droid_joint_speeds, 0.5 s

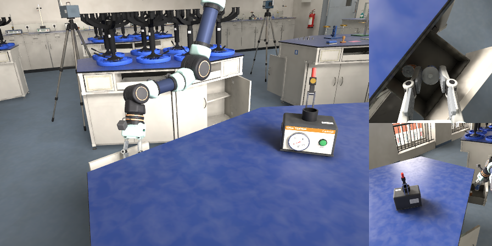R joints 50 16 73 16 -67 142, 379 -364 134, 43 -13 -89, -27 -96 1, 32. Torso joints 271. Base. Camera 1201 -230 608, -92 6 -39, 8 100 -4

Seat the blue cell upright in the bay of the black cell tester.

[0.01, -0.03, 0.09, 0.00, -0.06, 0.01, 0.80, 0.000, 0.000, 0.000, 0.000]
